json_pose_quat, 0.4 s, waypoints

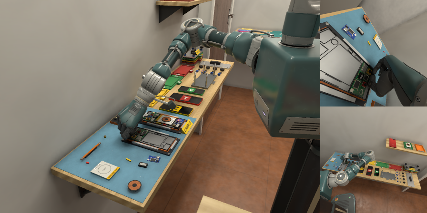R 518 -99 814, 32 -15 -94, 40 92 -1, 0, tips 18 36 106, 19 55 108, 7 45 66, -10 42 59, -21 41 53. Base. Camera 332 595 1325, 8 -87 -48, -100 -9 0
{"arm": {"position": [0.518, -0.099, 0.814], "rotation": [0.175, 0.198, 0.964, -0.040], "gripper": 0.000, "thumb": [0.018, 0.036, 0.106], "index": [0.019, 0.055, 0.108], "middle": [0.007, 0.045, 0.066], "ring": [-0.010, 0.042, 0.059], "little": [-0.021, 0.041, 0.053]}, "base": [0.000, 0.000, 0.000]}

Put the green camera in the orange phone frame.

{"arm": {"position": [0.518, -0.099, 0.823], "gripper": 0.002, "thumb": [0.018, 0.034, 0.106], "index": [0.019, 0.059, 0.108], "middle": [0.007, 0.044, 0.069], "ring": [-0.010, 0.042, 0.060], "little": [-0.021, 0.041, 0.055]}}
